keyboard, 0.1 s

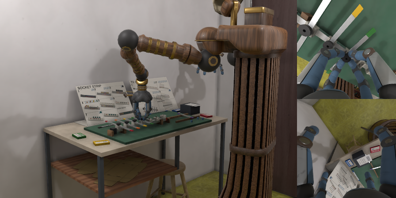R 516 255 2757, 0 100 0, -54 0 -84, 195, tips 0 -110 179, 109 0 179, 0 109 179, -109 0 179. L -42 484 2073, 0 100 0, -59 0 81, 21, tips 0 20 178, 20 0 178, 0 -20 178, -20 0 177. Base. Camera 573, 0 17 98, 100 0 0

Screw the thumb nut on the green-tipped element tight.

L> e5 thumb 0 1 1 index 2 0 1 middle 0 -2 1 ring -2 0 1
